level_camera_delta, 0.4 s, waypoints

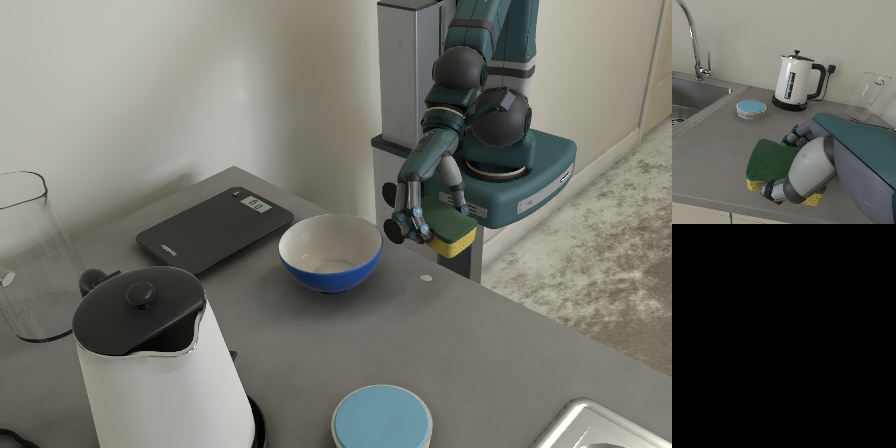R 107 495 734, 20 85 -49, -86 -9 -50, 47, tips 16 14 124, 21 74 125, 4 76 125. Camera 581, -4 55 84, 100 8 0

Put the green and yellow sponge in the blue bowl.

R503539509500500499485t500506500i500498500m500499500
